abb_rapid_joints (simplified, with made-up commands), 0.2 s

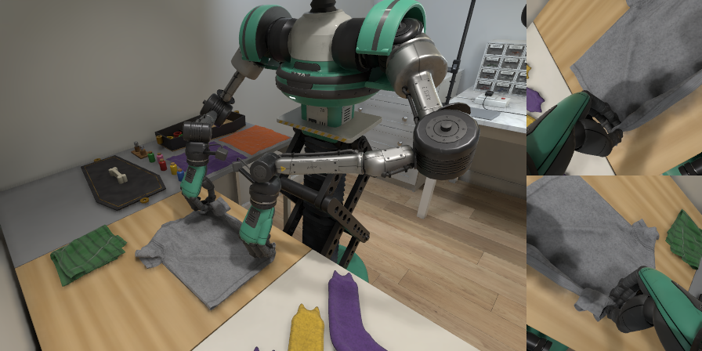R joints 28 31 -44 109 32 -96 46, 384 -109 822, -46 -2 -89, 89 2 -46, 0, tips 16 43 122, 21 57 125, 4 56 124, -12 53 122, -28 56 109. L joints 60 45 -85 108 52 -75 64, 381 113 804, -46 3 -89, -89 4 46, 0, tips 17 -43 122, 21 -58 125, 4 -57 124, -12 -53 121, -27 -55 109. Torso joints 304. Base. Camera 771 537 1330, -59 -63 -50, -71 70 -5
T_ROB_R: MoveAbsJ [27.5,31.4,-44.3,109.2,32.4,-95.9,45.9], v10, fine, tool0;
T_ROB_R: g_MoveTo 0.0;
T_ROB_R: Set_thumb [16.0,42.8,121.8];
T_ROB_R: Set_index [20.8,56.7,124.6];
T_ROB_R: Set_middle [4.0,56.2,123.7];
T_ROB_R: Set_ring [-12.4,53.1,121.9];
T_ROB_R: Set_little [-27.9,55.8,109.5];
T_ROB_L: MoveAbsJ [60.0,44.8,-85.3,107.9,52.2,-75.2,64.1], v10, fine, tool0;
T_ROB_L: g_MoveTo 0.0;
T_ROB_L: Set_thumb [16.7,-43.1,122.0];
T_ROB_L: Set_index [20.9,-57.6,124.8];
T_ROB_L: Set_middle [3.6,-56.6,124.3];
T_ROB_L: Set_ring [-12.2,-53.3,121.2];
T_ROB_L: Set_little [-27.4,-55.1,109.4];
Set_torso [304.1];
Set_base [0.0,0.0,0.0];

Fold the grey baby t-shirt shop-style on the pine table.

T_ROB_R: MoveAbsJ [31.6,27.9,-43.9,101.2,36.1,-99.0,43.1], v200, fine, tool0;
T_ROB_R: Set_thumb [17.2,51.3,118.8];
T_ROB_R: Set_index [20.4,50.0,122.3];
T_ROB_R: Set_middle [4.1,54.5,123.0];
T_ROB_R: Set_ring [-12.4,53.0,121.9];
T_ROB_R: Set_little [-27.8,55.7,109.5];
T_ROB_L: MoveAbsJ [60.7,41.9,-84.1,101.6,58.9,-77.0,59.6], v150, fine, tool0;
T_ROB_L: g_MoveTo 0.3;
T_ROB_L: Set_thumb [16.7,-53.0,118.0];
T_ROB_L: Set_index [20.1,-50.5,122.4];
T_ROB_L: Set_middle [3.8,-54.3,123.4];
T_ROB_L: Set_ring [-12.2,-53.2,121.2];
